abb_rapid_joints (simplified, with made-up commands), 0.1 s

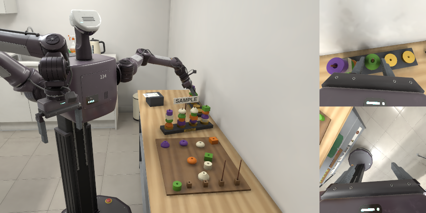R joints 9 137 19 129 -74 53 141, 331 -294 318, 0 0 -100, 0 -100 0, 110. L joints 78 118 -102 54 -39 31 -105, 148 874 105, 49 31 -82, 53 -85 0, 48. Torso joints 729. Base. Camera 994 -640 702, -57 73 -38, 78 62 3
T_ROB_R: MoveAbsJ [8.9,137.2,18.9,128.6,-73.8,52.6,141.2], v10, fine, tool0;
T_ROB_R: g_MoveTo 110.0;
T_ROB_L: MoveAbsJ [78.4,117.9,-102.2,54.0,-38.6,31.3,-104.9], v10, fine, tool0;
T_ROB_L: g_MoveTo 48.0;
Set_torso [729.2];
Set_base [0.0,0.0,0.0];

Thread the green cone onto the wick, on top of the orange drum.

T_ROB_R: MoveAbsJ [9.0,137.2,18.8,128.6,-73.9,52.6,141.1], v10, fine, tool0;
T_ROB_L: MoveAbsJ [78.5,117.8,-102.3,54.1,-38.6,31.3,-104.9], v30, fine, tool0;
T_ROB_L: g_MoveTo 59.2;
Set_base [-0.1,0.1,0.0];
